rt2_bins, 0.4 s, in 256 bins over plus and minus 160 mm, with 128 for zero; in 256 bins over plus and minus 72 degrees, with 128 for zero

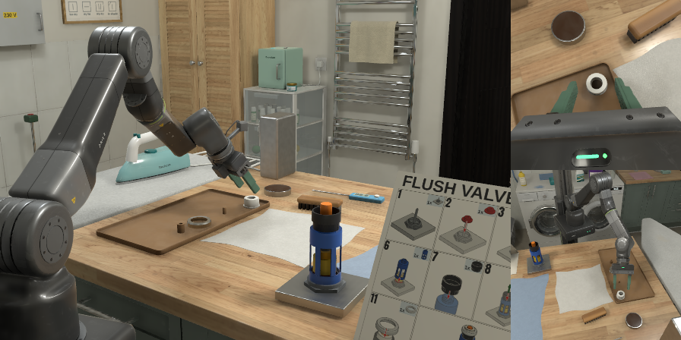R 824 -70 927, 51 -31 -80, -51 -86 0, 60. Base. Camera -639 -662 1395, 90 35 -26, 36 -93 -1

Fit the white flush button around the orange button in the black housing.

0 138 122 110 128 128 129 116 128 128 128
